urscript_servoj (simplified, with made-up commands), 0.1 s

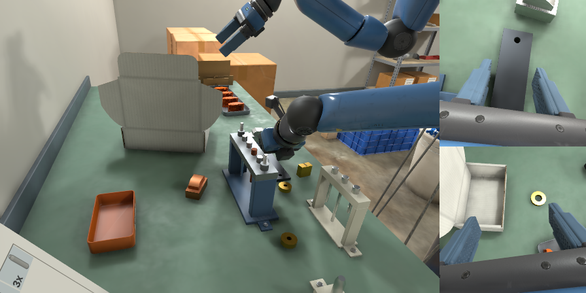R joints 11 6 112 4 -72 161, 608 -298 267, 72 -6 -69, 8 -98 17, 94. L joints -25 14 60 39 -54 110, 486 -101 20, 14 -62 -77, -98 -21 0, 58. Torso joints 845. Base. Camera 646 540 399, -4 -87 -49, -100 3 3
right: servoj([0.1836, 0.1106, 1.9579, 0.0709, -1.2649, 2.8113])
right: rq_move(0)
left: servoj([-0.4415, 0.2359, 1.0555, 0.6764, -0.9432, 1.9157])
left: rq_move(99)
set_torso([0.845])
set_base([0.000, 0.000, 0.0000])

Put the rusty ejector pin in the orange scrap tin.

right: servoj([0.1840, 0.1097, 1.9597, 0.0715, -1.2655, 2.8112])
left: servoj([-0.4495, 0.2118, 1.1321, 0.6369, -0.9678, 1.9804])
